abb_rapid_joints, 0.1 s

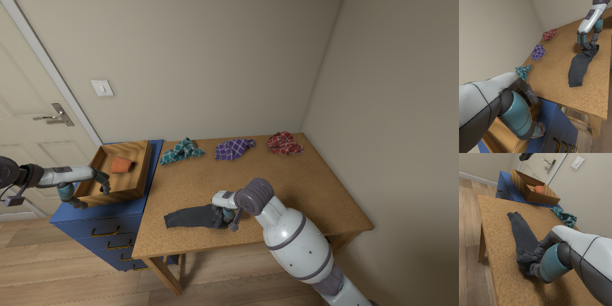R joints 26 22 -30 125 26 -84 0, 516 -25 862, -1 -3 -100, 74 67 -3, 0, tips 23 51 151, 29 72 154, 6 70 153. L joints 26 83 -21 114 90 -48 -18, 566 430 992, 0 0 -100, -77 64 0, 50, tips 22 -23 153, 30 -93 155, 6 -93 155. Torso joints 524. Base. Head -6 41. Camera 166 -8 1506, 75 -8 -66, -10 -99 0
T_ROB_R: MoveAbsJ [26.0,21.9,-29.9,125.2,26.5,-84.4,0.4], vmax, fine, tool0;
T_ROB_R: g_MoveTo 0.0;
T_ROB_R: Set_thumb [23.0,50.9,150.7];
T_ROB_R: Set_index [29.1,71.9,153.8];
T_ROB_R: Set_middle [6.3,69.5,153.0];
T_ROB_L: MoveAbsJ [26.3,83.1,-20.5,114.2,90.0,-47.7,-17.9], vmax, fine, tool0;
T_ROB_L: g_MoveTo 49.7;
T_ROB_L: Set_thumb [21.6,-22.9,153.3];
T_ROB_L: Set_index [30.0,-93.0,154.8];
T_ROB_L: Set_middle [5.7,-93.1,154.5];
Set_torso [524.0];
Set_base [0.0,0.0,0.0];
Set_head [-5.8,41.3];

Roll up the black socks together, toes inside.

T_ROB_R: MoveAbsJ [31.5,20.3,-31.9,122.1,29.3,-92.3,0.0], vmax, fine, tool0;
T_ROB_R: Set_thumb [24.0,68.9,143.7];
T_ROB_R: Set_index [29.0,56.4,147.9];
T_ROB_R: Set_middle [6.6,64.8,150.9];
T_ROB_L: MoveAbsJ [26.2,83.2,-20.5,114.2,90.2,-47.6,-18.0], vmax, fine, tool0;
T_ROB_L: g_MoveTo 50.0;
T_ROB_L: Set_thumb [21.8,-22.6,153.3];
T_ROB_L: Set_index [29.9,-93.0,154.8];
T_ROB_L: Set_middle [5.8,-93.2,154.5];
Set_base [0.0,-0.2,0.0];
